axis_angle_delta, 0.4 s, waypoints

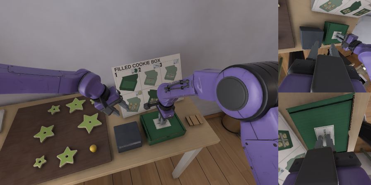R 531 -79 66, 0 0 -100, -93 -38 0, 16. L 479 114 203, 19 -45 -88, 33 -81 48, 40. Base. Head 5 45. Camera 130 10 668, 70 6 -71, 9 -100 0

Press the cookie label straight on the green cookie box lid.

right position: 0.1 -0.2 -0.2; rotation: 0.99 0.15 -0.03 0.2
left position: 0.1 1.8 0.3; rotation: 0.94 0.33 0.00 2.1
base: 0.0 0.0 0.0
